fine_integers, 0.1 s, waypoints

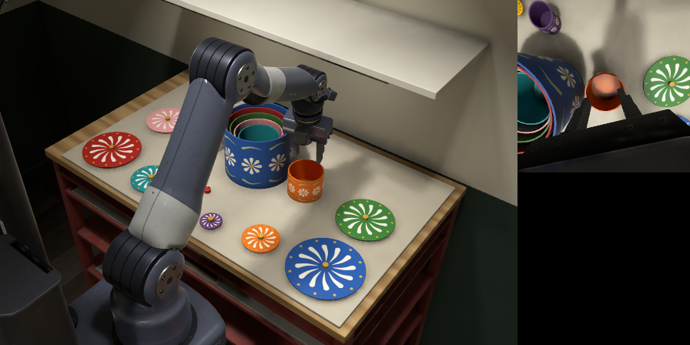R 626 40 129, 14 4 -99, 22 -98 0, 51. Base. Camera -366 -594 1038, 60 48 -64, 62 -78 0
62626,3972,12869,-30951,-3393,-2271,5136,0,0,0

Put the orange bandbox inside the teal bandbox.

62632,3823,11492,-30990,-3416,-2171,5136,0,-74,-1
